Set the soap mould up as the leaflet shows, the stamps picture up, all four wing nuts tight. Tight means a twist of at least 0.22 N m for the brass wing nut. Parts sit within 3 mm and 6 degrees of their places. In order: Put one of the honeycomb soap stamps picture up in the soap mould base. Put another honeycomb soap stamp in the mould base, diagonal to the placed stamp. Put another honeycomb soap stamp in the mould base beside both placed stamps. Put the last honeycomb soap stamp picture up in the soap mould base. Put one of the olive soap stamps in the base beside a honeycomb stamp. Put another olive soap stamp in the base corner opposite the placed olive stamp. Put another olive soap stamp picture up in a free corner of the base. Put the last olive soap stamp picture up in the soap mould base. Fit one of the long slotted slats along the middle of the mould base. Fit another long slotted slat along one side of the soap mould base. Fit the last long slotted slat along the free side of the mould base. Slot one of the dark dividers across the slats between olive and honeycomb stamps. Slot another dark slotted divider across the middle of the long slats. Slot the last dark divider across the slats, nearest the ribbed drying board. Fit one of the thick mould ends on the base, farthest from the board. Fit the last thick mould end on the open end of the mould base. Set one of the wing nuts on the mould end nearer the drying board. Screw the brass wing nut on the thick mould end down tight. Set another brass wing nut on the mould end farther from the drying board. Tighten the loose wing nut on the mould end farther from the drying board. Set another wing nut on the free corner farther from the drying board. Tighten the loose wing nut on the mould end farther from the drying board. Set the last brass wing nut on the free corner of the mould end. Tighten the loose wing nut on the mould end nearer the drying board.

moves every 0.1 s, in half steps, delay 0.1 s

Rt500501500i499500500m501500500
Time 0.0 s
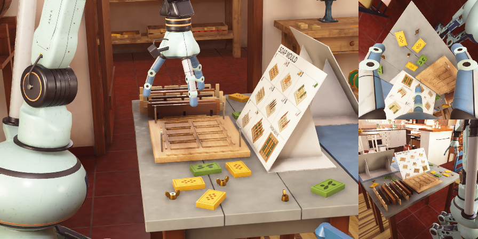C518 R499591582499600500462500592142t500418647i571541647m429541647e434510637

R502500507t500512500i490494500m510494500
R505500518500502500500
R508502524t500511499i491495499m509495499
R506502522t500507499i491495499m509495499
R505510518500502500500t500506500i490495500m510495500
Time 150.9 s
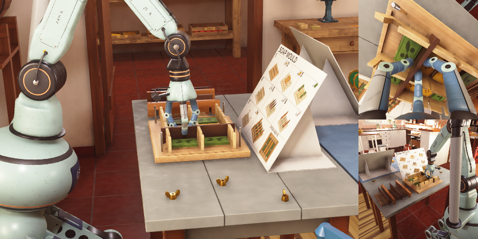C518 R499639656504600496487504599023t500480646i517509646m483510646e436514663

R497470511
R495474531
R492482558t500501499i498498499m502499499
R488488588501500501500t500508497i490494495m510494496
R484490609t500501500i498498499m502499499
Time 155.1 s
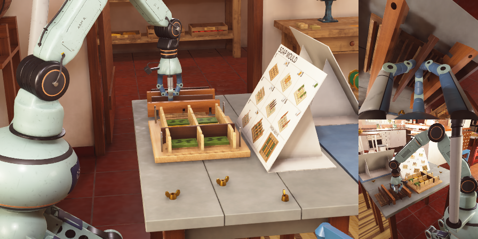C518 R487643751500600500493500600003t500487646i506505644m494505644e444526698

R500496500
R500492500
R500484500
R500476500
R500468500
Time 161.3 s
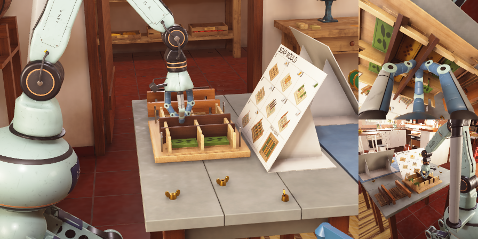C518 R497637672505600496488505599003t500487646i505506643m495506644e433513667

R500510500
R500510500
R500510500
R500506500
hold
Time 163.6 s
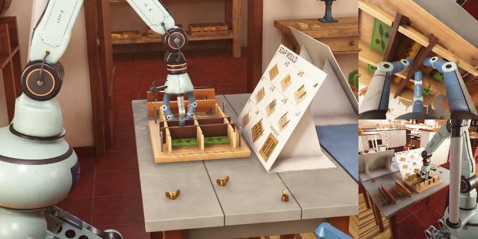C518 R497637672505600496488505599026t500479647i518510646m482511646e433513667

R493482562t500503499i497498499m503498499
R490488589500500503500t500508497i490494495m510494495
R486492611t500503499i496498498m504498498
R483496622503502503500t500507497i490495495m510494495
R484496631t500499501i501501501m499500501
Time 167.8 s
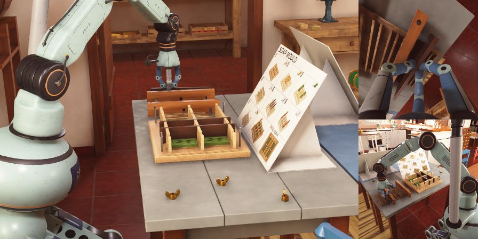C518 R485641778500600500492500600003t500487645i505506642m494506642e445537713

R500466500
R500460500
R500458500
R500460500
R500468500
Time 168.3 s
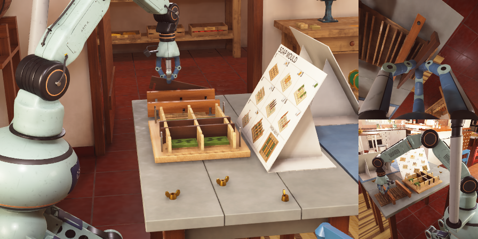C518 R485632778501600500492500600003t500487645i505506642m494506642e443534711

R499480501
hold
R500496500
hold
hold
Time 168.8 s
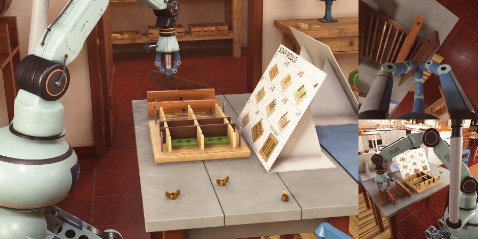C518 R485628778500600500492500600003t500487645i505506642m494506642e442532710

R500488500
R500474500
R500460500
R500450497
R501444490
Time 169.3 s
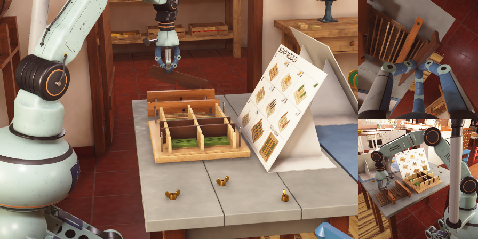C518 R485621778500600500492500600003t500487645i505506642m494506642e441531709

R504440479
R505446463
R506456450
R508470433
R509482421
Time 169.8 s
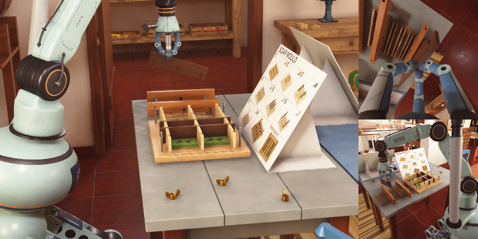C518 R486608769500600500492500600003t500487645i505506642m494506642e438524701

R510490413
R510498413
R510500411
R510500411
R510498411
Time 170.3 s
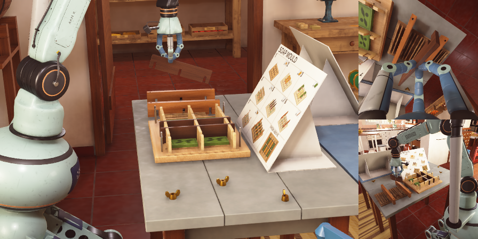C518 R488606746500600501492499600003t500487645i505506642m494506642e433516686

R510500411
R512500412
R510500411
R510498411
R512498412
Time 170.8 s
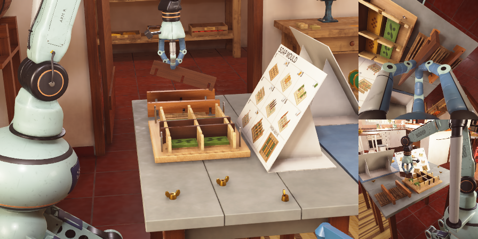C518 R491606721500600501492499600003t500487645i505506642m494506642e427511674

R510500413
R510500413
R512500412
R512500412
R512500412
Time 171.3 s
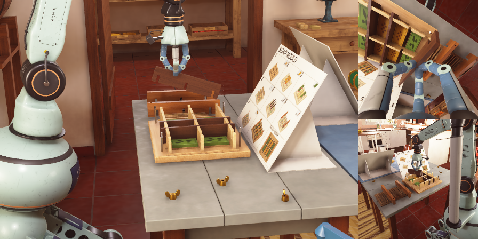C518 R494606697500600501492499600003t500487645i505506642m494506642e420509667

R510500411
R510500411
R512498412
R512498412
R512500412
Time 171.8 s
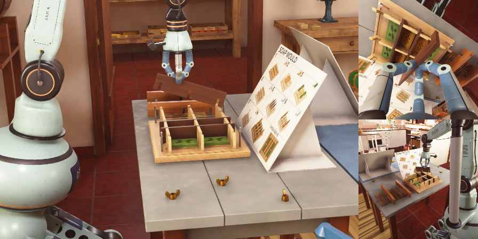C518 R496606673500600501492499600003t500487645i505506642m494506642e417508665

R512500412
R512500409
R512500412
R512500412
R512500412
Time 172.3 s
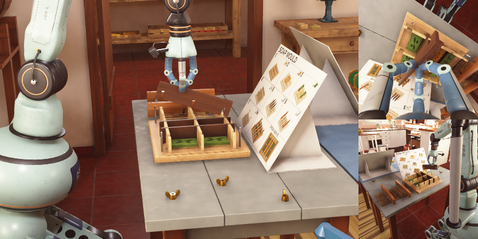C518 R499606649499600501492499600003t500487645i505506642m494506642e420509664

R510500411
R511506419
R509514426
R510524435497500497500
R506536445
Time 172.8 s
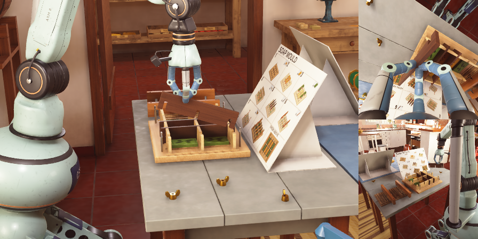C518 R501608626499600501492499600003t500487645i505506642m494506642e428511659

R505546460
R503550470
R502548483
R500544492
R500534497
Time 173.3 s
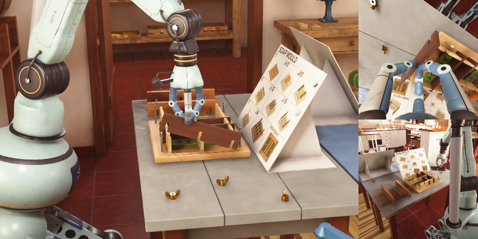C518 R502621618500600500492500600003t500487645i505506642m494506642e435514654

R500526497
R500518500
R500512500
hold
hold
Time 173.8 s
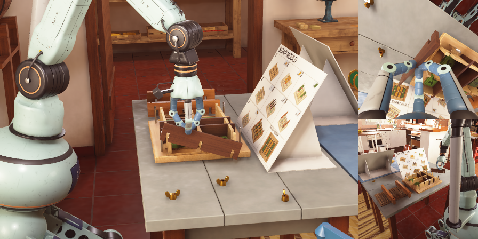C518 R502626617500600500492500600003t500487645i505506642m494506642e438516653

hold
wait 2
R500508500
R500516500
R500520500
R500518500
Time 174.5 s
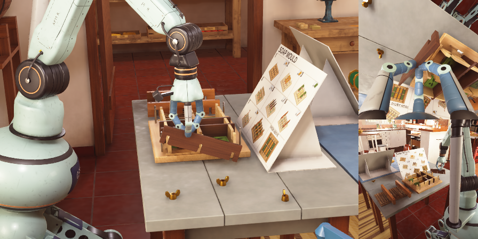C518 R502629617500600500492500600003t500487645i505506642m494506642e439516652

R500518500
R500518500
R500518500
R500520500
R500520500
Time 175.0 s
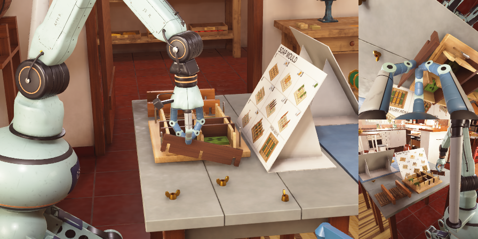C518 R502634617500600500492500600003t500487645i505506642m494506642e442518651

R500518500
R500518500
R500518500
R500520500
R500518500
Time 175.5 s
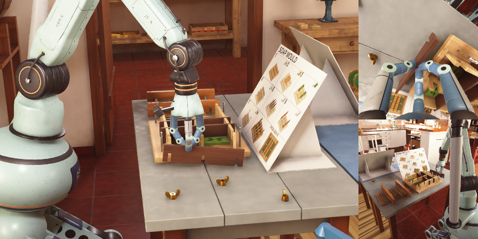C518 R502639617501600500492500600003t500487645i505506642m494506642e444520650

R500510500
hold
hold
R500502500
R500506500
R500510500
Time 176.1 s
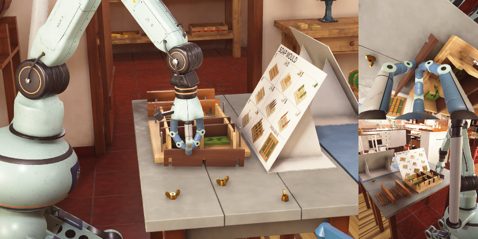C518 R502641617501600500492500600003t500487645i505506642m494506642e445520649

R500510500
R500510500
R500508500
R500508500
R500500500m514489489
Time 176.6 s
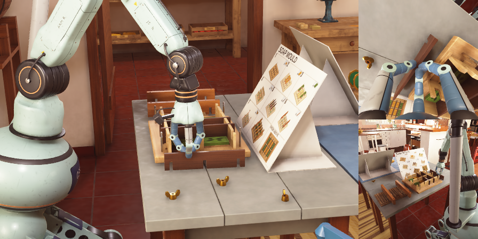C518 R502643617501600500492500600003t500487645i505506642m494506642e447521649

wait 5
Rt500511494i491493493m510493493
Rt500503499i498498499m502498499
Rt500498500i501501500m499501500
Rt500497500i503502500m497502500
Ri502501500
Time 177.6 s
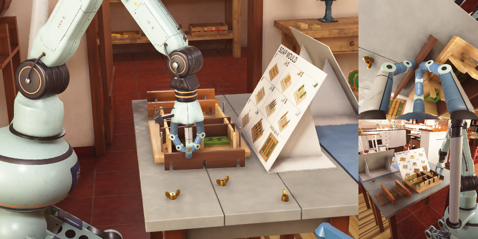C518 R502643617501600500492500600007t500485645i506507643m493507643e447521649

hold
hold
hold
R500478500500502500500t500498500i502501500m498501500
R500460500
R501470501500502500500t500497500i505502501m496501501
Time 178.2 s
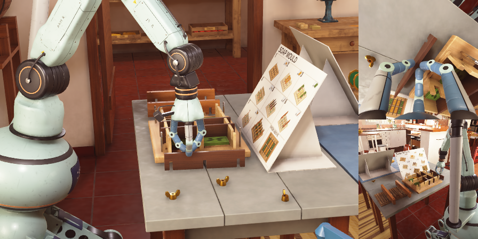C518 R503640617501600500493500600011t500483645i508508643m491508642e446521649

R504490501t500497501i507501503m492502504
R504498501t500502500i502498501m497499502
Rt500500501i505500503m496500503
Rt500504499i496497499m504497499
Rt500498501i503501501m498501501
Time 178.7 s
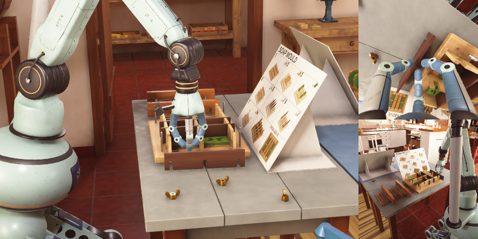C518 R503637618501600500493500600019t500482646i514508645m485509646e444519650

Rt500499501i502501501m499501501
hold
hold
hold
R500506500
R499512501
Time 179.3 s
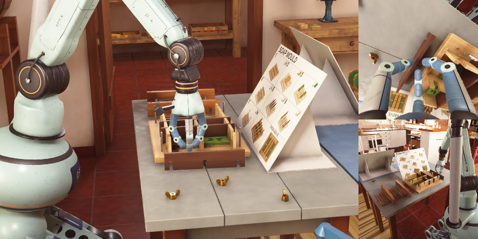C518 R503638618501600500493500600021t500481647i516509646m484509647e444519650

R499516501
R500518500
R500520500
R500520500t500501500i499500500m501499500
R500516500t500505498i494497497m506497497
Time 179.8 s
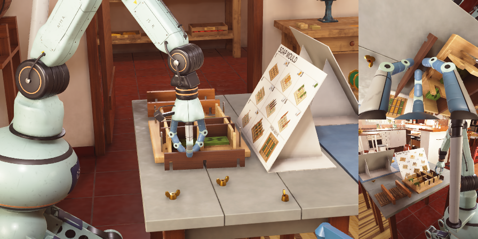C518 R503642618501600500493500600021t500481647i516509646m484509647e446521649

R500512500t500504500i497499500m503498500
R500508500t500505498i493496497m507496497
Rt500502501i499499501m501499501
R500502500t500498501i498498501m502498501
Ri503501502
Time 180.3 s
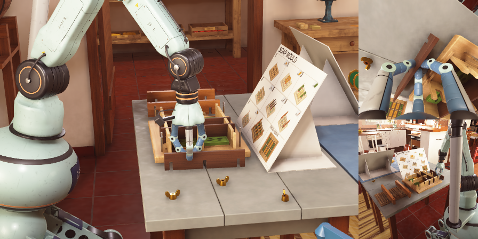C518 R503645618501600500493500600011t500485646i511507645m489507645e448522649

Rt500503499i498499499m502498499
Rt500513494i488493492m512493492
Rt500520489i479488485m520488485
Rt500521488i479487484m521487484
Ri483487487m517487487
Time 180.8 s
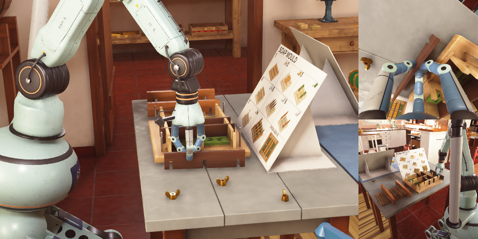C518 R503645618501600500493500600003t500487646i506506643m494506643e448522648

Rt500519490i483488487
R499496501m517488487
R500492500
R500486500
R500478500m517487486
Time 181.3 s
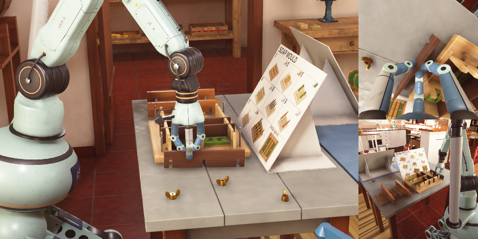C518 R503644618500600500493500600003t500487646i505506643m495506644e447522649

R500466500
R500460500
R500458500
R500460500
R500468500
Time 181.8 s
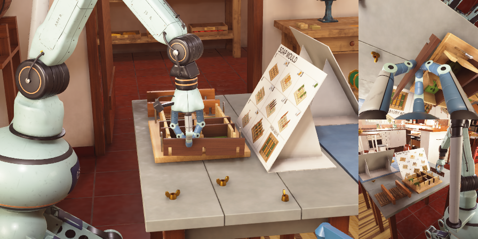C518 R503634618501600500493500600003t500487646i505506643m495506643e443518651

R500480500
R500490500
hold
hold
hold
R500480503
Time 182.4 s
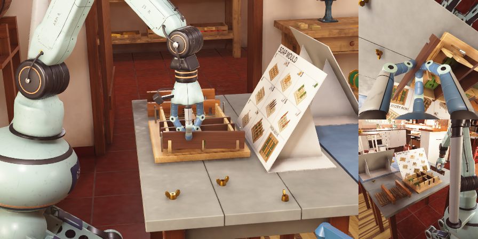C518 R503630618500600500493500600003t500487646i505506643m495506643e440517652

R499458507
R498448520
R497450533500498500500
R496456548
R492464561499498499500
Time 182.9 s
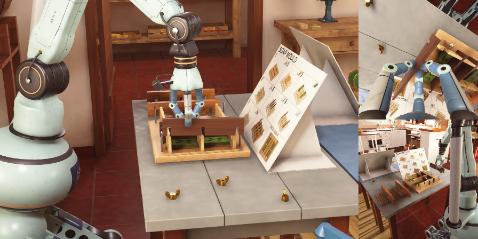C518 R502620622501600500493500600003t500487646i505506643m495506643e434514655

R489472575499498499500
R490478587499498499500
R488486602499496499500
R486492614499496499500
R485498621499496499500
